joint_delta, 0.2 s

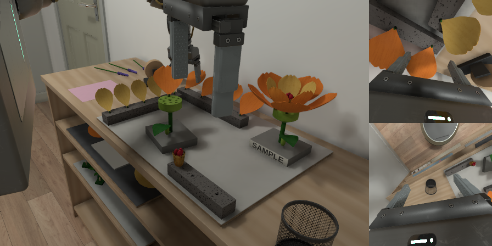R joints 142 37 -102 138 -70 42 -166, 343 -217 1243, 0 0 -100, 0 100 0, 110. L joints 99 47 -120 71 -63 1 148, 628 505 981, 21 13 -97, -52 85 0, 94. Torso joints 811. Base. Camera 201 -524 1371, 33 82 -47, 93 -37 1

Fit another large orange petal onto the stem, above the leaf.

L481499501493515494497500 B500500500
